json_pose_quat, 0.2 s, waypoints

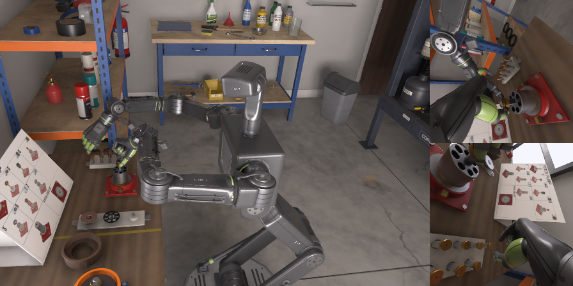R 624 -316 92, 38 -23 -89, 50 87 -1, 14, tips 15 26 124, 16 67 125, 6 44 75, -10 40 66, -22 39 60. L 496 -166 126, 51 14 -85, -25 97 1, 11, tips 15 -29 125, 15 -66 126, 7 -44 66, -10 -42 59, -22 -40 54. Base. Camera 370 1039 992, -18 -82 -54, -98 17 6
{"right": {"position": [0.624, -0.316, 0.092], "rotation": [0.221, 0.251, 0.940, -0.063], "gripper": 0.014, "thumb": [0.015, 0.026, 0.124], "index": [0.016, 0.067, 0.125], "middle": [0.006, 0.044, 0.075], "ring": [-0.010, 0.040, 0.066], "little": [-0.022, 0.039, 0.060]}, "left": {"position": [0.496, -0.166, 0.126], "rotation": [0.274, -0.120, 0.953, 0.040], "gripper": 0.011, "thumb": [0.015, -0.029, 0.125], "index": [0.015, -0.066, 0.126], "middle": [0.007, -0.044, 0.066], "ring": [-0.010, -0.042, 0.059], "little": [-0.022, -0.040, 0.054]}, "base": [0.000, 0.000, 0.000]}

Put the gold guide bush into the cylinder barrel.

{"right": {"thumb": [0.015, 0.026, 0.125], "index": [0.015, 0.068, 0.125], "middle": [0.006, 0.043, 0.075], "little": [-0.021, 0.039, 0.060]}, "left": {"position": [0.497, -0.166, 0.111], "gripper": 0.000, "thumb": [0.016, -0.036, 0.123], "index": [0.015, -0.060, 0.125]}}
